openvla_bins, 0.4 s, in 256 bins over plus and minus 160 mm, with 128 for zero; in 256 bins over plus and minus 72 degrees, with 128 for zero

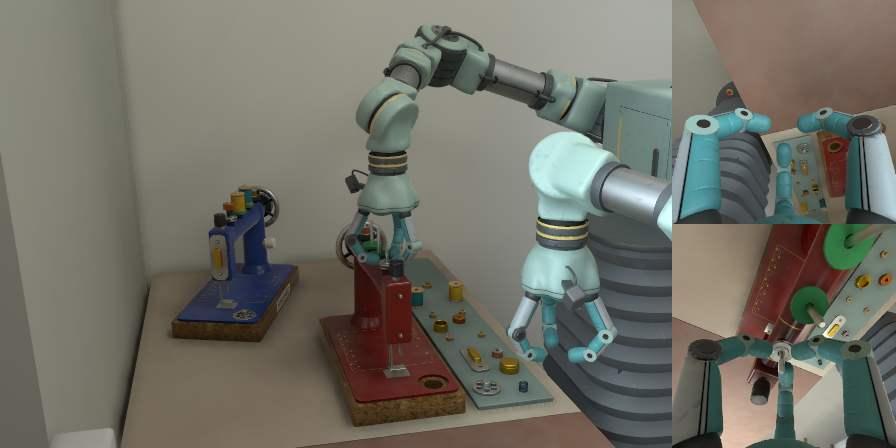R 84 63 1178, 3 96 28, 99 -6 11, 21, tips 0 -22 132, 15 9 131, -13 10 132. L 274 165 930, 3 96 29, -91 14 -38, 33, tips 0 24 133, 21 -12 132, -21 -12 132. Base. Camera 600, -3 -96 -29

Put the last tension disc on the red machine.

128 127 128 128 127 128 40 128 117 135 142 135 139 117 140 140 128 128 128 128 128 128 60 128 128 128 128 128 128 128 128 128 128 128 128
